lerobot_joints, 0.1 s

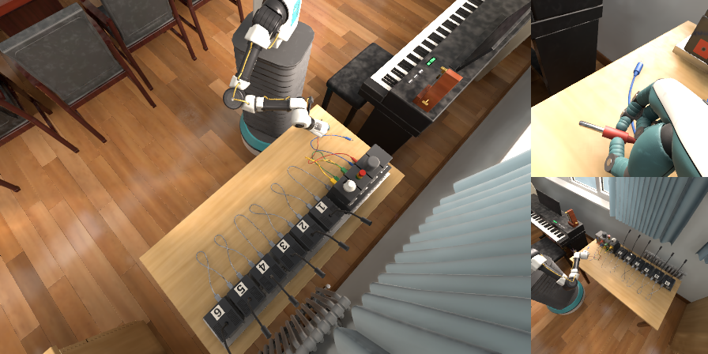R joints -15 51 121 59 -50 21, 390 -286 34, -5 43 -90, 99 12 0, 1, tips 18 33 107, 18 55 109, 6 44 63, -10 42 57, -22 41 51. Torso joints 325. Base. Camera 453 -1048 1199, -16 31 -94, 89 45 0
{"j1.pos": -15.3, "j2.pos": 50.6, "j3.pos": 120.8, "j4.pos": 59.3, "j5.pos": -50.0, "j6.pos": 21.0, "grip.pos": 1, "thumb_x.pos": 18.0, "thumb_y.pos": 33.5, "thumb_z.pos": 106.8, "index_x.pos": 18.5, "index_y.pos": 55.3, "index_z.pos": 109.0, "middle_x.pos": 6.1, "middle_y.pos": 44.4, "middle_z.pos": 62.9, "ring_x.pos": -9.7, "ring_y.pos": 41.5, "ring_z.pos": 56.5, "little_x.pos": -21.9, "little_y.pos": 41.2, "little_z.pos": 51.2, "t1.pos": 325.1, "forward.pos": 0.0, "left.pos": 0.0, "turn_left.pos": 0.0}

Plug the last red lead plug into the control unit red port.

{"j1.pos": -13.0, "j2.pos": 42.1, "j3.pos": 122.0, "j4.pos": 40.0, "j5.pos": -54.5, "j6.pos": 39.5, "grip.pos": 0, "thumb_x.pos": 18.0, "thumb_y.pos": 38.5, "thumb_z.pos": 103.8, "index_x.pos": 20.5, "index_y.pos": 46.3, "index_z.pos": 104.0, "middle_x.pos": 6.1, "middle_y.pos": 44.4, "middle_z.pos": 62.7, "ring_x.pos": -9.8, "ring_y.pos": 43.1, "ring_z.pos": 55.7, "little_x.pos": -21.4, "little_y.pos": 41.0, "little_z.pos": 51.1, "t1.pos": 325.1, "forward.pos": -0.1, "left.pos": 0.0, "turn_left.pos": 0.0}
